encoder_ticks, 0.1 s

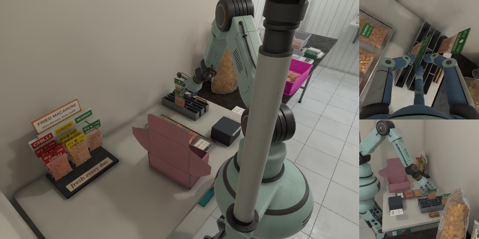R joints 35 41 108 100 20 -40, 534 -287 136, 58 -3 -81, 1 -100 4, 22, tips 0 -19 146, 16 10 146, -16 9 147. Torso joints 319. Base. Camera -147 589 837, 49 -61 -62, -77 -64 1
2447,2515,3272,3181,2279,1594,22,0,-19,146,16,10,146,-16,9,147,319,0,0,2048

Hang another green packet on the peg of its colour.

2447,2515,3272,3181,2279,1593,14,0,-15,146,13,7,146,-12,6,147,319,0,0,2048
